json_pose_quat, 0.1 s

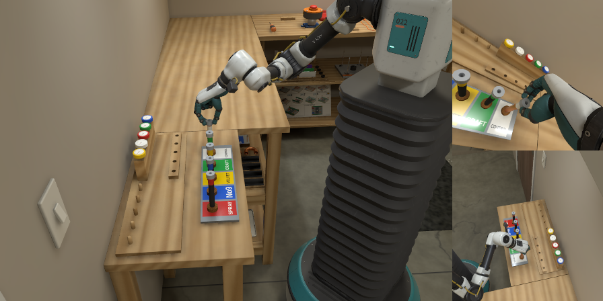R 388 -455 147, 0 -3 -100, 63 -77 2, 17, tips 15 29 125, 24 61 125, 6 61 126, -10 42 60, -22 41 54. Base. Camera 1108 364 784, -57 -59 -57, -70 71 -3
{"arm": {"position": [0.388, -0.455, 0.147], "rotation": [0.013, 0.942, 0.336, -0.007], "gripper": 0.017, "thumb": [0.015, 0.029, 0.125], "index": [0.024, 0.061, 0.125], "middle": [0.006, 0.061, 0.126], "ring": [-0.010, 0.042, 0.060], "little": [-0.022, 0.041, 0.054]}, "base": [0.000, 0.000, 0.000]}

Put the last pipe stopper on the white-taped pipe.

{"arm": {"position": [0.387, -0.455, 0.145], "gripper": 0.014, "thumb": [0.015, 0.030, 0.125], "ring": [-0.010, 0.042, 0.059], "little": [-0.022, 0.040, 0.055]}}
